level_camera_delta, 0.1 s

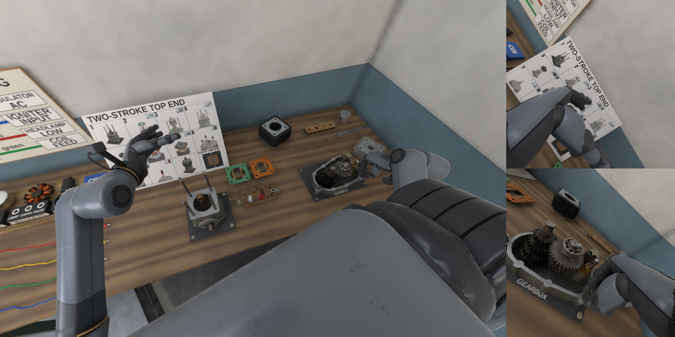R 422 615 386, 2 100 2, -27 -2 96, 1, tips 16 37 123, 24 56 125, 6 53 123, -14 43 56. L -240 383 367, 63 10 77, 74 -40 -55, 96, tips 17 13 122, 29 -106 123, 6 -107 125, -18 -107 121. Base. Camera 679, 0 83 55, 100 0 0

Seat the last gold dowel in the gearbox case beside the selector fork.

R500504499499500500499t504521492i499484493m500493497r500500500 L501500501500500500500 B500500500
